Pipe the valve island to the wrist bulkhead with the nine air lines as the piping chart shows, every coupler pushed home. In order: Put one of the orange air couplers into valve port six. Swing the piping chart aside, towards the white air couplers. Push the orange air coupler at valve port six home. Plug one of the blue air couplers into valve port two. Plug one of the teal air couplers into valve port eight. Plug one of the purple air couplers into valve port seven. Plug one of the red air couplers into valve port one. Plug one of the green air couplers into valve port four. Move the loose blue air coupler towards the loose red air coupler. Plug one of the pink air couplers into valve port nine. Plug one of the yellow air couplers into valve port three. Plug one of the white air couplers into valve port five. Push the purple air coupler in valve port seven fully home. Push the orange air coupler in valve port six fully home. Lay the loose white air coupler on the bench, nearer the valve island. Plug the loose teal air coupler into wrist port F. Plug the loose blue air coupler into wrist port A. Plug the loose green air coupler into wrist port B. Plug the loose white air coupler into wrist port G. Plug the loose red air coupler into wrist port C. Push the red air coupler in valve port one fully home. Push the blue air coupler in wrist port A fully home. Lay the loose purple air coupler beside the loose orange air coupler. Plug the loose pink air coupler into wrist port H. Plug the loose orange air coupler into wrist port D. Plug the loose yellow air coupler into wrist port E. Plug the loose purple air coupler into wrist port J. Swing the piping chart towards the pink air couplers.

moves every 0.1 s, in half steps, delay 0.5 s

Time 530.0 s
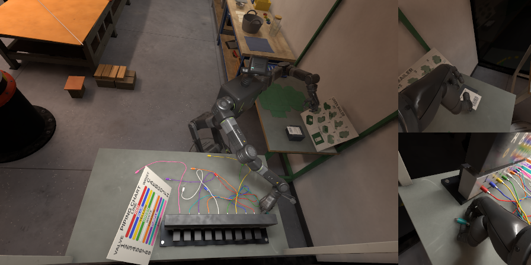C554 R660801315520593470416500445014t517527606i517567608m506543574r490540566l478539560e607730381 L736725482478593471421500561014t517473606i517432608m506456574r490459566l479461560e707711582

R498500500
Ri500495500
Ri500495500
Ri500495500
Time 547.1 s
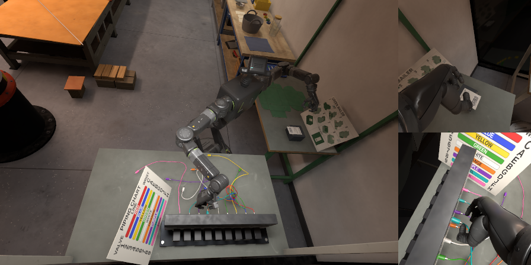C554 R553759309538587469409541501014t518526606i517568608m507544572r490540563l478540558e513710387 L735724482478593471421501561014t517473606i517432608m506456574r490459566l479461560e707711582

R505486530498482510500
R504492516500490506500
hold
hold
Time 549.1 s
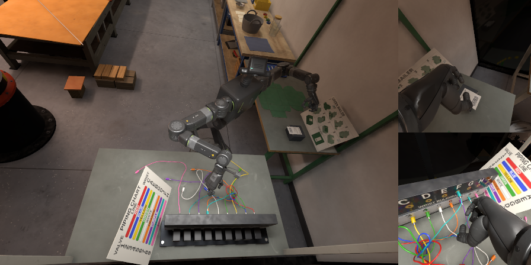C554 R566752331534593489431517429014t518527606i517568607m507543574r490540566l479540559e502712398 L735724483478593471421501561014t517473606i517432608m506456574r490459566l479461560e708711581

R536500515496460500500
R536500515494460500500
R538500515494458500500
R538500515494458498500
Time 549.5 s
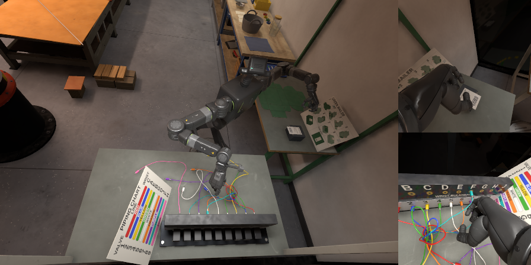C554 R573752335534594495453512412014t518527606i517568607m507543574r490540566l479540559e501712400 L735724483478593471421501561014t517473606i517432608m506456574r490459566l479461560e707711581

R536498515496460498500
R536498515496460498500
R538498515496460498500
R538500515496460498500
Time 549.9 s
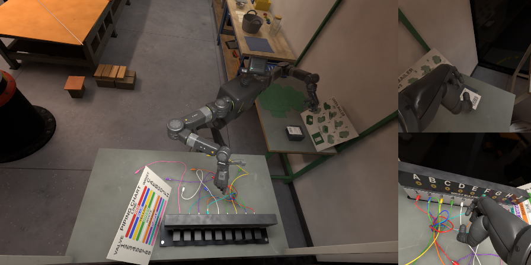C554 R580752338535594501479509403014t518527606i517568607m507543574r490540566l479540559e500712401 L735724483478593471421501561014t517473606i517432608m506456574r490459566l479461560e707711581

R538500515496460498500
R536500515496460498500
R538500515496460496500
R536500515496460496500
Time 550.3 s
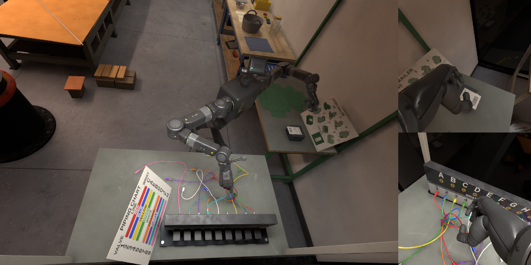C554 R587752342534594508507506400014t518527606i517568607m507543574r490540566l479540559e500712401 L735724483478593471421501561014t517473606i517432608m506456574r490459566l479461560e707711581

R530500513496466498500
R522498508498476498500
R514498502498488498500
hold
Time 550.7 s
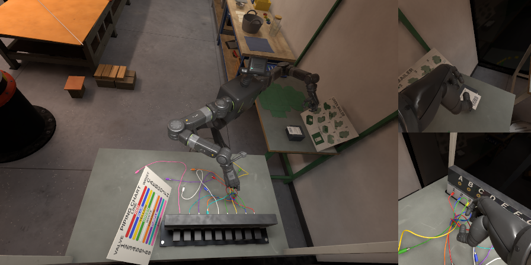C554 R594752345532594515534503406014t518527606i517568607m507543574r490540566l479540559e501712400 L735724483478593471421501561014t517473606i517432608m506456574r490459566l479461560e707711581

R502500500500498500500
hold
hold
hold
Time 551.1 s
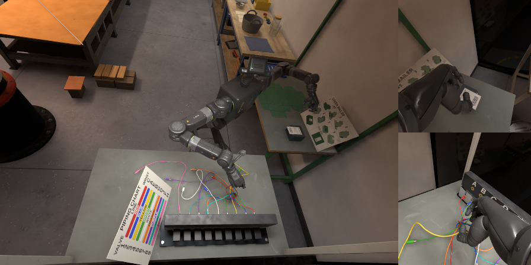C554 R599752348530593519553500415014t518527606i517568607m507543574r490540566l479540559e502712397 L735724483478593471421501561014t517473606i517432608m506456574r490459566l479461560e707711581

B500499497
B501498489
B503496477
B504493463
B505491452
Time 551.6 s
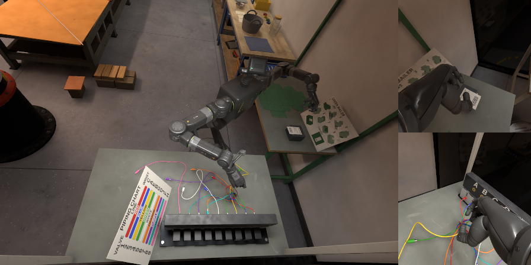C554 R599752348530593519554500416014t518527606i517568607m507543574r490540566l479540559e503712397 L735724483478593471421501561014t517473606i517432608m506456574r490459566l479461560e707711581

B506489442
B506488433
B507486427
B507485424
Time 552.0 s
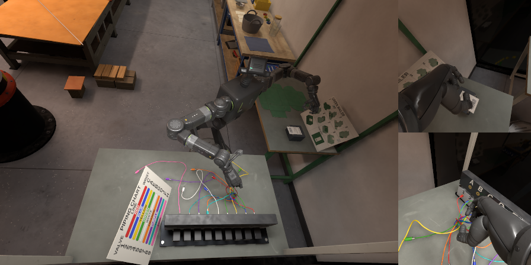C554 R592751347531593518550500413014t518527606i517568607m507543574r490540566l479540559e499712400 L735724476477593472424501565014t517473606i517432608m506456574r490459566l479461560e710711577

B507485422
B507485421
B508486423
B507487428
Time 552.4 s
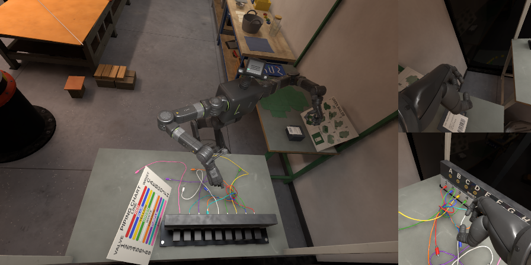C554 R566752346534593512534500406014t518527606i517568607m507543574r490540566l479540559e484712413 L728724448472593477437500577014t517473606i517432608m506456574r490459566l479461560e721711554

B506488435
B506489443
B505491453
B503493465
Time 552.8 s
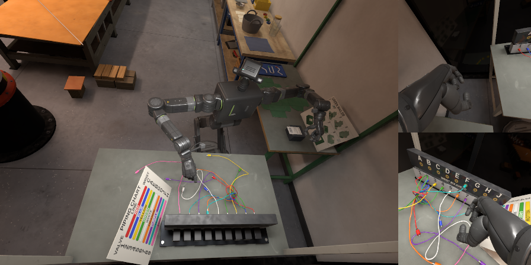C554 R531752353536593504511500401014t518527606i517568607m507543574r490540566l479540559e468712436 L712724414468593484456500590014t517473606i517432608m506456574r490459566l479461560e730711520

B502496477
B501498490
hold
hold
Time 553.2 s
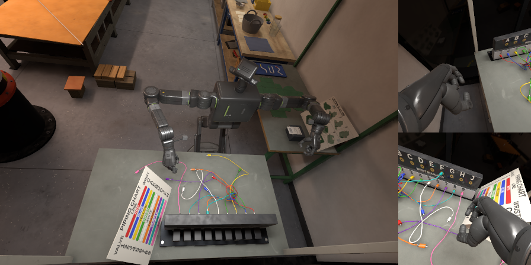C554 R505752363536593497493500400014t518527606i517568607m507543574r490540566l479540559e458712458 L695724391466593490473500596014t517473606i517432608m506456574r490459566l479461560e731711489

hold
hold
hold
L473506488500506500500
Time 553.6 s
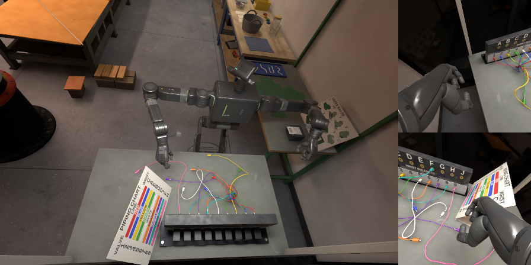C554 R497752368536593495487500401014t518527606i517568607m507543574r490540566l479540559e455712467 L688724384465593492479500598014t517473606i517432608m506456574r490459566l479461560e730711478

L444514478500510500500
L414524466500516500500
L401526459500518500500
L393528455500520500500
L391528457500522500500
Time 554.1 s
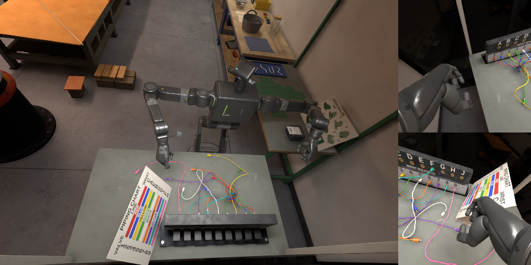C554 R498752368536593495487500401014t518527606i517568607m507543574r490540566l479540559e455712467 L688724384465593492479501598014t517473606i517432608m506456574r490459566l479461560e730711478

L392528458500522500500
L393528460500520500500e474482403
L392528458500520500500e468484400
L392528458500520500500
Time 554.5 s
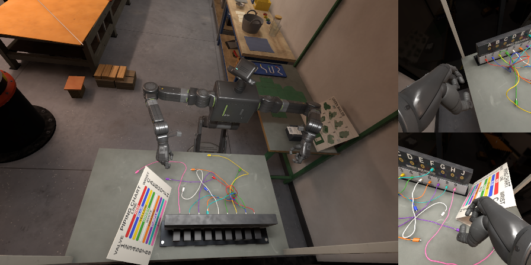C554 R498752368535593495487500401014t518527606i517568607m507543574r490540566l479540559e455712467 L674728379464593495488501599014t517473606i517432608m506456574r490459566l479461560e730709468

L392528458498520501500
L392528458498520501500
L393526460498520501500
L393528460500520500500e432500409
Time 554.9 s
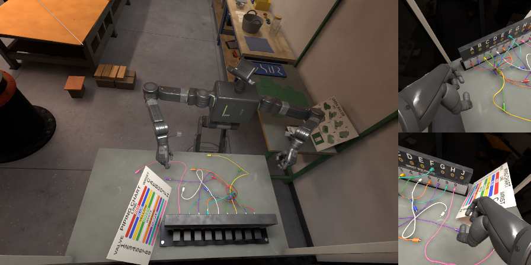C554 R498752367535593495487500401014t518527606i517568607m507543574r490540566l479540559e455712467 L653734371464593501502500600014t517473606i517432608m506456574r490459566l479461560e727706449

L393528460500520500500e426504414
L393526460498520501500e421504420
L395528461498520501500
L395528461498520501500
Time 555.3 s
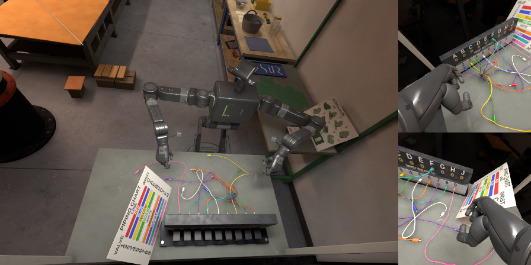C554 R497752367536593495487500401014t518527606i517568607m507543574r490540566l479540559e455712467 L631739363465593506516500599014t517473606i517432608m506456574r490459566l479461560e718705429

L393528460500520500500
L393526460498520501500
L395528461498520501500e399518450
L398536462498522501500e394522457
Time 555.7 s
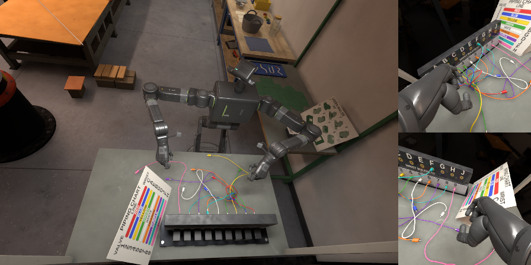C554 R497752367536593495487500401014t518527606i517568607m507543574r490540566l479540559e455712467 L610745355466593511530500595014t517473606i517432608m506456574r490459566l479461560e703706411

L410552464498522501500
L422570470498520501500
L447592479498518501500
L469604487498518501500
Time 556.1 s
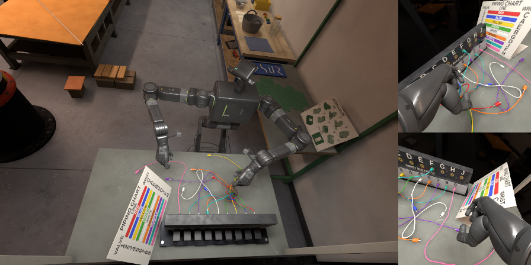C554 R497752367536593496487500401014t518527606i517568607m507543574r490540566l479540559e455711467 L588751348468593516543499590014t517473606i517432608m506456574r490459566l479461560e685709399

L489614493498516501500
L500612497498514501500e471564508
L506594501500512500500
L504570502499508498500
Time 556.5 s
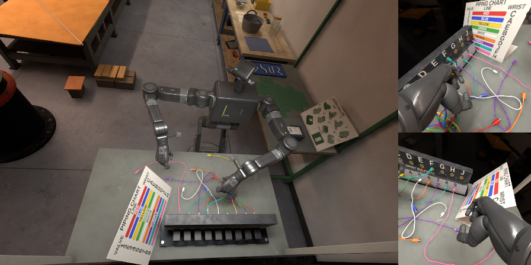C554 R497752367536593495487500401014t518527606i517568607m507543574r490540566l479540559e455712467 L569761341471593521556499583014t517473606i517432608m506456574r490459566l479461560e666716392

L501536502
hold
L503498500498500501500
L504498502
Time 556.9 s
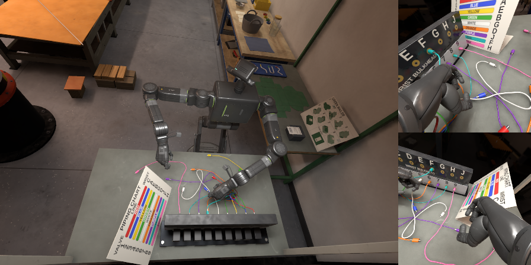C554 R497752367536593496487500401014t518527606i517568607m507543574r490540566l479540559e455712467 L565783339473593524565500576014t517473606i517432608m506456574r490459566l479461560e657730392

hold
hold
hold
hold
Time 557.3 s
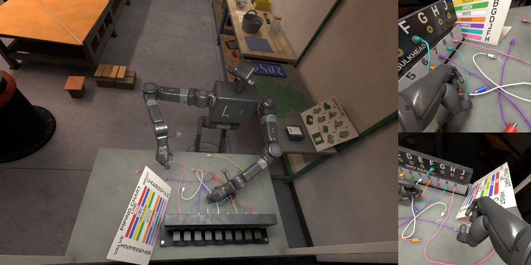C554 R497752367536593496487500401014t518527606i517568607m507543574r490540566l479540559e455712467 L565793339474593525568499573014t517473606i517432608m506456574r490459566l479461560e654735394

hold
hold
hold
L492506512499500498500
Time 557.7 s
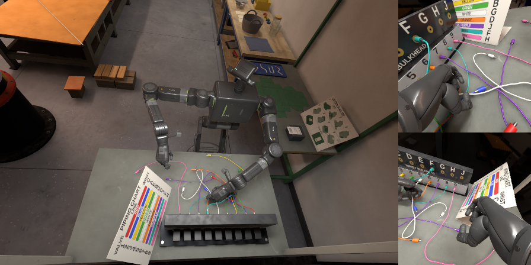C554 R497752367536593495487500401014t518527606i517568607m507543574r490540566l479540559e455712467 L565793339474593524568500573014t517473606i517432608m506456574r490459566l479461560e655735394

L482516525497500497500
L472526538497500497500
L474532538495500497500
L481532528
